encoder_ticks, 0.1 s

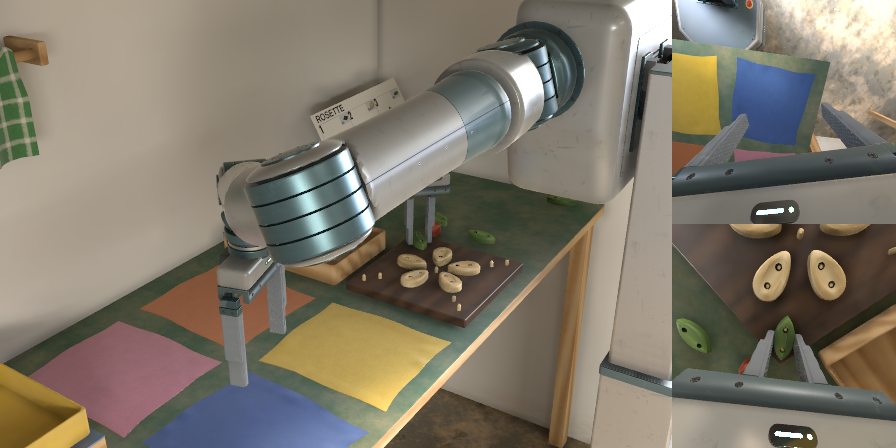R joints 58 51 -95 105 61 -68 106, 500 -304 37, 1 -1 -100, 72 70 0, 35. L joints 73 93 -97 134 -106 73 -121, 337 473 222, 0 0 -100, -26 96 0, 128. Torso joints 882. Base. Camera -330 1215 890, 52 -74 -43, -82 -57 -2
2711,2631,968,3238,2741,1280,3255,35,2883,3104,947,3572,839,2874,671,128,882,0,0,2048

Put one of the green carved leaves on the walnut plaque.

2709,2630,968,3235,2740,1281,3255,0,2883,3103,947,3571,839,2874,671,128,882,0,0,2048
